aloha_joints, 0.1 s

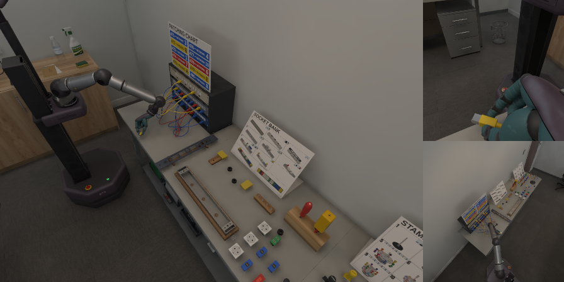R joints 42 71 11 49 141 -104 20, 391 -433 829, -36 -48 -80, -80 60 0, 2, tips 15 35 124, 16 59 126, 7 44 63, -10 42 56, -22 41 51. Torso joints 623. Base. Camera 161 -1588 1842, 40 59 -70, 84 -55 2
[0.737, 1.236, 0.186, 0.847, 2.467, -1.822, 0.352, 0.02, 0.015, 0.035, 0.124, 0.016, 0.059, 0.126, 0.007, 0.044, 0.063, -0.010, 0.042, 0.056, -0.022, 0.041, 0.051, 0.623, 0.000, 0.000, 0.000]

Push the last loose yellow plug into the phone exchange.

[0.729, 1.064, 0.201, 1.033, 2.393, -1.740, 0.277, 0.00, 0.017, 0.043, 0.122, 0.017, 0.052, 0.124, 0.007, 0.044, 0.064, -0.010, 0.043, 0.057, -0.022, 0.041, 0.052, 0.623, 0.000, 0.000, 0.000]
